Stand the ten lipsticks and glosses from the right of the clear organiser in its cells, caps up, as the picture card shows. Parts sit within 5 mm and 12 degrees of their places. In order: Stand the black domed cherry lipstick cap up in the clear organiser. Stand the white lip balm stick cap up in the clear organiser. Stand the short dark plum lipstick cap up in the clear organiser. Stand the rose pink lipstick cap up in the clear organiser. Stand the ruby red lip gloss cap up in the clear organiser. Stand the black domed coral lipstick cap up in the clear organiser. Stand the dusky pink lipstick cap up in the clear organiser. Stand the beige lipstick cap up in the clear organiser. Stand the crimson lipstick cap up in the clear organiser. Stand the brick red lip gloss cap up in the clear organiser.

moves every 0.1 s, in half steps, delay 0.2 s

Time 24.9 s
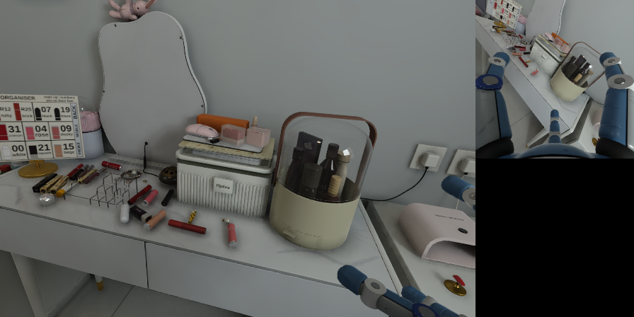C523 R549542297460507591591501540142t500418647i571541647m429541647e563458231

hold
R500498500t500506500i495497500m505497500
R500496500t500512500i490494500m510494500
R500496500i490494500m510494500
Rt500509499i491495499m509495499
R500498500t500506500i491495500m509495500
Rt500506500i490495500m510495500
Rt500506500i490494500m510494500
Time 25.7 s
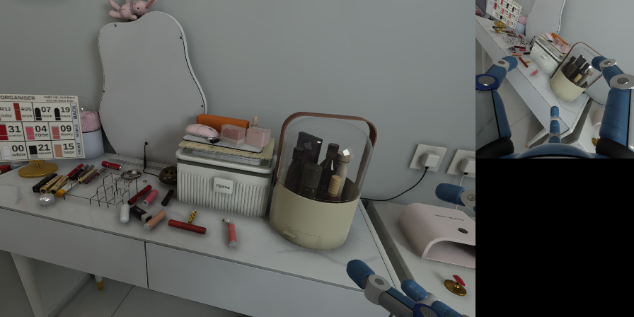C523 R549542297460507591591501540119t500432647i558534647m442534647e562457231

Rt500507500i490494500m510494500
Rt500507500i490494500m510494500 B501497502
Rt500508500i490494500m510494500 B504490507
Rt500508500i490494500m510494500 B508480513
Rt500509500i490494500m510494500 B512471518
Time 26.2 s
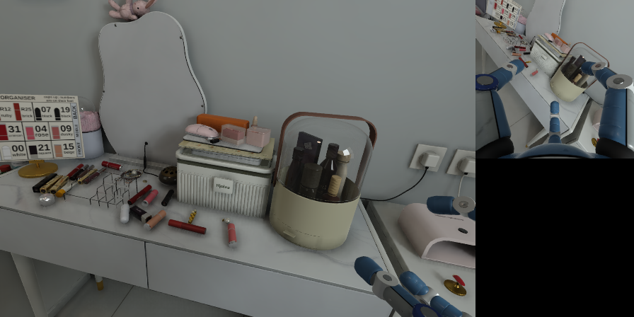C523 R550541297459507591591501541088t500443647i543525647m457525647e564457232

Rt500509500i489494500m511494500 B515464523
Rt500509500i489494500m511494500 B518457528
Rt500512500i489494500m511494500 B521450533
Rt500512500i495497500m505497500 B523445536
Rt500512500i495497500m505497500 B525442538
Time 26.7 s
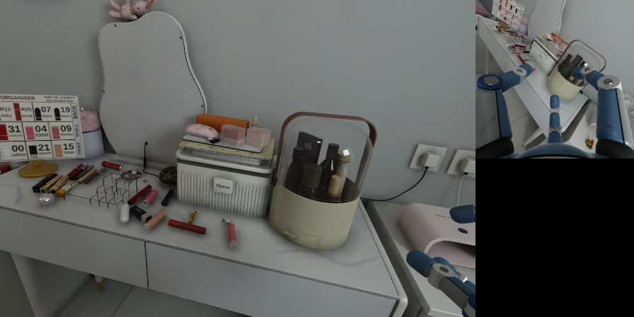C523 R567541302450507586587501550055t500457647i528516647m472516647e587457238

Rt500512500 B526439540
Rt500505498i492495497m508495497 B526438540
Rt500501500i499499500m501499500 B525440539
Rt500503500 B525442538
Rt500511497i489494495m511494495 B523446535
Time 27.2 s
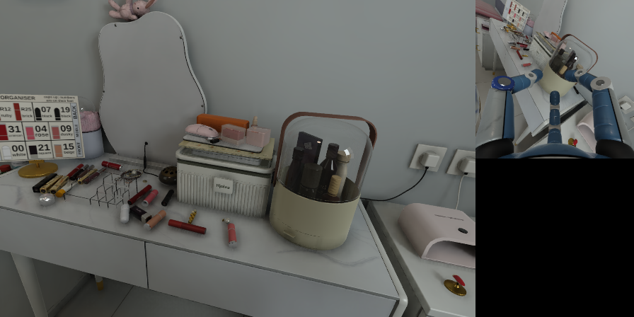C523 R590541310439507579579501561035t500471646i521512646m479512646e622457252

Rt500500501i501501500m499501500 B521450532
Rt500501501 B518456528
Rt500497502 B516462525
B512472519
B508480513
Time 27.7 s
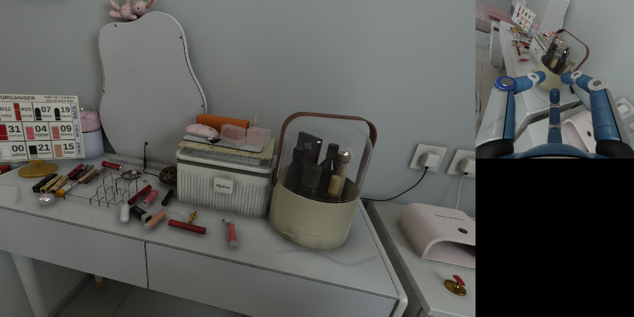C523 R609541321429507570571501571033t500473647i520512646m480512646e647457266

B504489507
hold
hold
hold
hold
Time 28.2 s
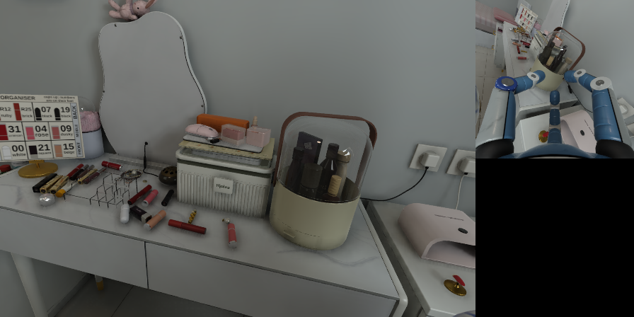C523 R614541325427507568568501573035t500474647i522513646m478513646e652457269

hold
hold
hold
R503506503497496497500
R508516509492490494500
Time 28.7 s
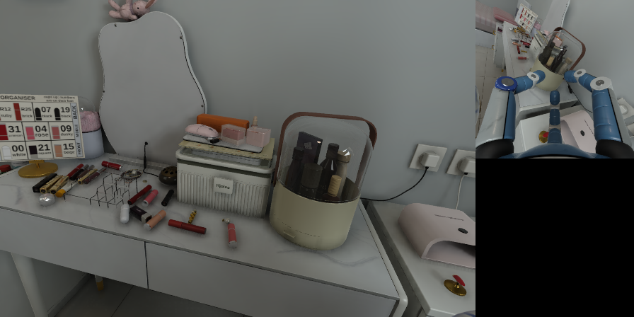C523 R614541325427507568568501573035t500474647i522513646m478513646e652457269

R515526519486482488500e491498538
R520532528482476484500e484496553
R527534538478472476500e476494560
R532534552476470471500e466494567
R533534568475470464500e460494572
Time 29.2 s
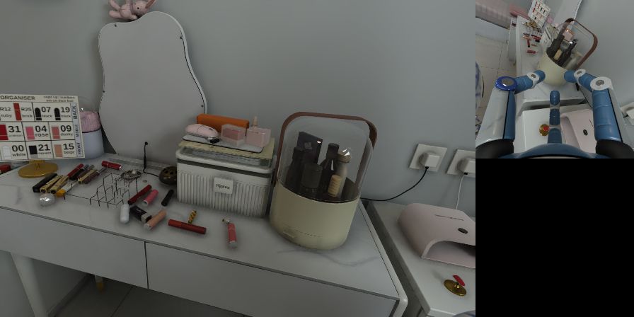C523 R618548329419522554556504583035t500474647i522513646m478513646e649457280

R530530586476470457500e453496573
R527524606481470450500e446498574
R518512622488474446500e438500571
R503498639495478445500e431498567
R487484648502482446500e431500558
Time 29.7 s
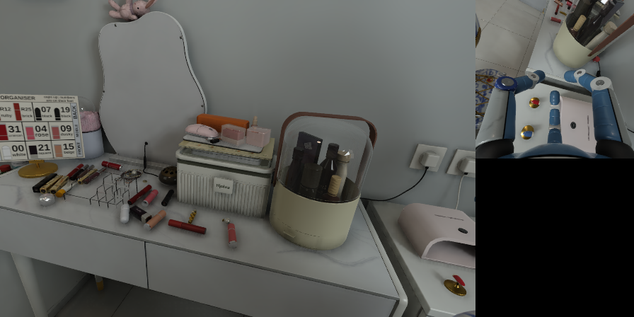C523 R626557355427566519529505596035t500474647i522513646m478513646e636457301

R471472646512486451500e432500547
R459460636517490457500
R451456618518492467500
R452458596518494475500
R462468565515498484500
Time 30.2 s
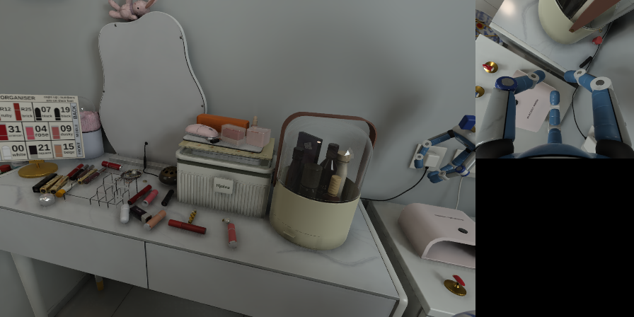C523 R618549393458589518514487598035t500474647i522513646m478513646e618458314

R477480534510500491500
R492492512
hold
R500500500
hold
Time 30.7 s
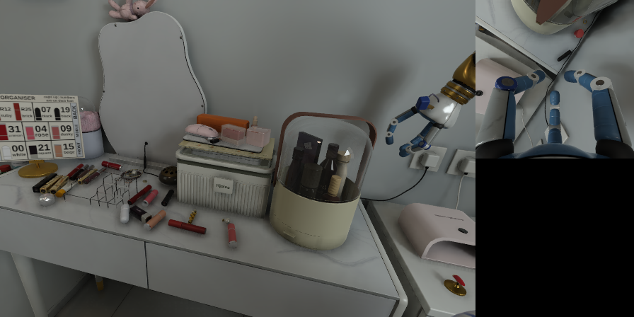C523 R613545403465591524511479597035t500474647i522513646m478513646e613457315

R500500503t500503500i499499501m501499501
R494500511t500509500i494496501m506496501
R485500525t500509500i492495500m508495500
R471502548t500509497i488493495m512493495
R461504566t500502500i498499500m502499500
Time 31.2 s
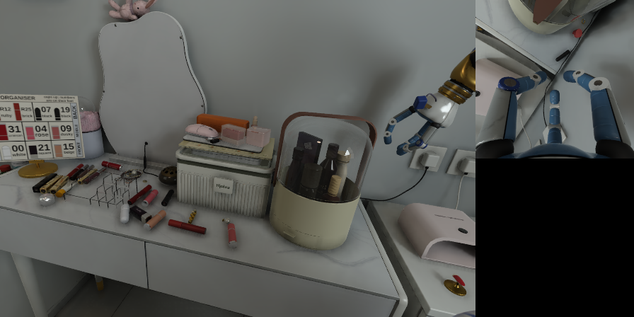C523 R610545407465591524511479597022t500482647i517510647m483510647e613459317

R459518568500502500500t500502499i498499499m502499499
R464536561t500512494i486492492m514492492
R474562546t500501501i500500501m500500501
R482584530t500503499i495497498m505497498
R486596521t500510495i487493492m513493492
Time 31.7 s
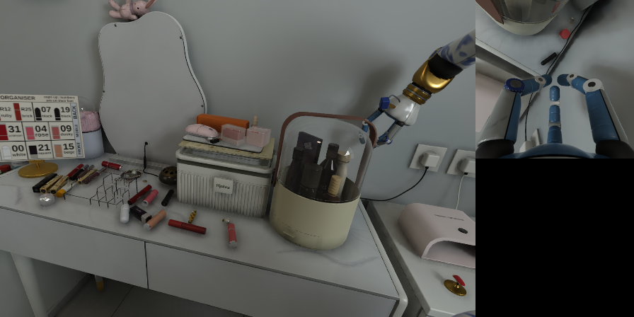C523 R601553422465591523512480597001t500491643i507504642m493504642e610473331

R489602515t500500501i500500501m500500501
R492598512t500506498i493496496m507496496
R492586512t500494503i506504504m494504504
R495562510t500495502
R497540506
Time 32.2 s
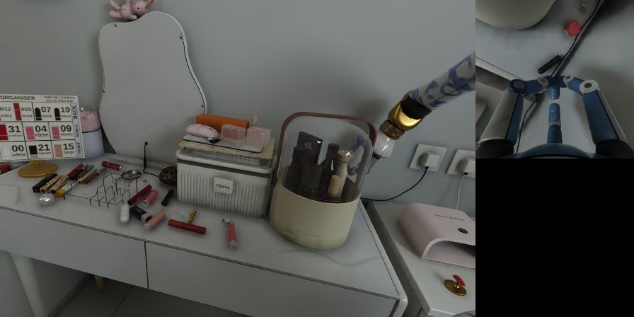C523 R598579427465591523512480597000t500491644i507503643m493503643e610488339

R499518501
hold
hold
hold
hold
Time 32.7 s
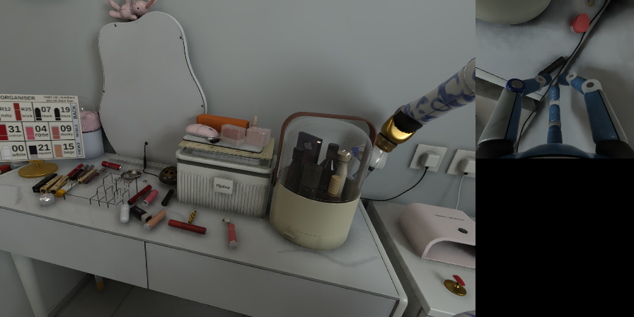C523 R598585427465591524512479597011t500486646i512507646m488507646e610491340

R499506501
R496514504
R491524505
R490534507
R488538508
R490540507
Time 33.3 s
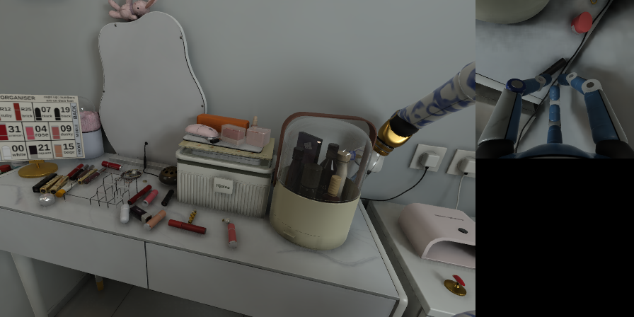C523 R596591429465591524512479597012t500486646i512507646m488507646e609496342

R491534505503502500500
R494526503
R497516500
R500512500
Rt500499501
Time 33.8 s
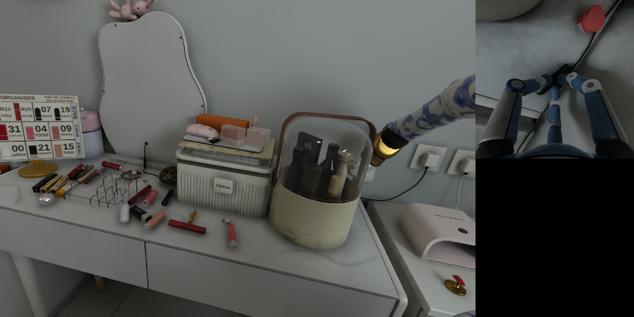C523 R594597430465590525513478597011t500486646i512507646m488508646e609501344

R500512500m499499501
Ri501500501
hold
Rt500499501m498499500
R500510500
R503508500499498499500
R509506495
R516504488t500498501i501500501
R528504480m499498501
